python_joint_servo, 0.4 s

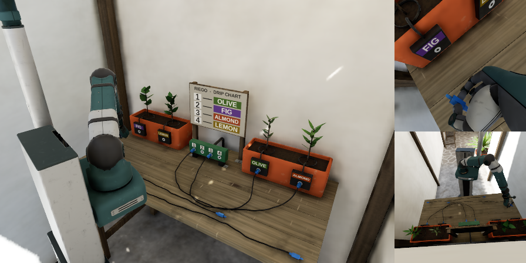R joints -63 59 82 8 125, 364 639 107, -12 85 -51, 54 -38 -75, 3, tips 18 33 106, 19 58 108, 7 45 63. Torso joints 739. Base. Camera -192 -739 847, 58 67 -46, 75 -66 -1
arm.servo_j([-1.099, 1.028, 1.434, 0.147, 2.185])
arm.gripper.move(0.003)
arm.move_thumb(0.018, 0.033, 0.106)
arm.move_index(0.019, 0.058, 0.108)
arm.move_middle(0.007, 0.045, 0.063)
torso.move(0.739)
base.move(0.000, 0.000, 0.000)

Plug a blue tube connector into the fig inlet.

arm.servo_j([-1.056, 1.134, 1.228, 0.316, 2.456])
arm.gripper.move(0.000)
arm.move_thumb(0.020, 0.045, 0.099)
arm.move_index(0.021, 0.045, 0.100)
arm.move_middle(0.007, 0.046, 0.062)
